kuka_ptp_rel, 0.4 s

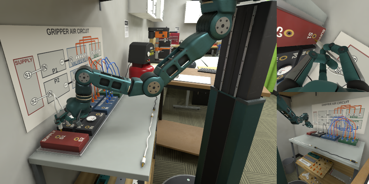R joints 5 42 67 1 -101 22, 709 -91 980, 68 -30 -67, 58 -34 74, 16, tips 0 29 105, 9 5 150, -9 5 150. Torso joints 726. Base. Camera 588 579 1350, -29 -89 -36, -95 31 0

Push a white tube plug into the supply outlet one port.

PTP_REL {A1 2.00, A2 0.10, A3 -6.21, A4 0.17, A5 9.58, A6 -6.48}
GRIP(15.9)
